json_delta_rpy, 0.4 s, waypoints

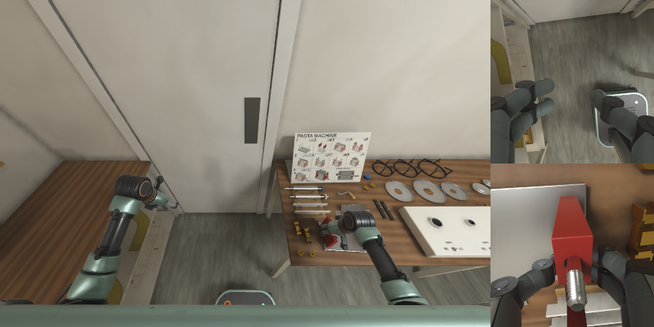R 397 -382 50, 17 3 -99, 5 100 4, 13, tips 0 -15 145, 12 15 147, -12 15 146. L 458 330 197, 24 0 -97, -16 -99 -4, 36, tips 0 27 146, 12 -26 147, -12 -26 147. Base. Head 0 49. Camera 130 1 844, 65 0 -76, 0 -100 0

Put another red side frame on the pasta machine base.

{"right": {"position": {"x": -1.0, "y": -0.2, "z": -1.1}, "rotation": {"roll": 0.0, "pitch": 0.1, "yaw": 0.0}, "grip": 0.19, "thumb": {"thumb_x": 0.0, "thumb_y": -6.4, "thumb_z": -0.5}, "index": {"index_x": 0.0, "index_y": 5.5, "index_z": -0.1}, "middle": {"middle_x": 0.0, "middle_y": 5.5, "middle_z": -0.1}}, "left": {"position": {"x": 0.4, "y": -0.4, "z": 0.1}, "grip": 0.29, "thumb": {"thumb_x": 0.0, "thumb_y": -0.1, "thumb_z": 0.3}, "index": {"index_x": 0.0, "index_y": -0.6, "index_z": 0.2}, "middle": {"middle_x": 0.0, "middle_y": -0.6, "middle_z": 0.2}}, "base": {"forward": 0.0, "left": -0.1, "turn_left": 0.0}, "head": {"pan": 0.1, "tilt": 0.0}}
